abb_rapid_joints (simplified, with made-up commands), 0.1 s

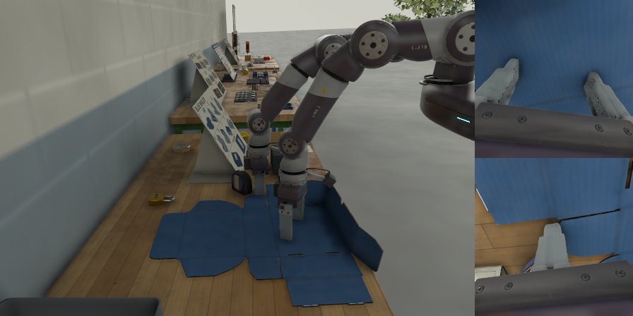R joints 1 88 -4 57 -1 39 -2, 581 -202 14, 1 -1 -100, -3 100 -1, 0. L joints -22 79 1 70 0 29 -3, 508 10 15, 0 0 -100, 41 91 0, 94. Torso joints 813. Base. Camera 629 848 505, 1 -94 -34, -100 0 -4
T_ROB_R: MoveAbsJ [1.1,88.2,-4.4,56.7,-0.7,39.3,-2.0], v10, fine, tool0;
T_ROB_R: g_MoveTo 0.0;
T_ROB_L: MoveAbsJ [-21.7,79.3,1.3,70.2,0.0,29.0,-2.7], v10, fine, tool0;
T_ROB_L: g_MoveTo 94.0;
Set_torso [813.3];
Set_base [0.0,0.0,0.0];

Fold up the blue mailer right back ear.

T_ROB_R: MoveAbsJ [1.9,85.3,-3.9,59.3,4.3,38.5,-6.7], v150, fine, tool0;
T_ROB_L: MoveAbsJ [-21.8,80.8,1.4,69.2,0.0,28.6,-2.8], v60, fine, tool0;
Set_base [0.1,0.1,0.0];
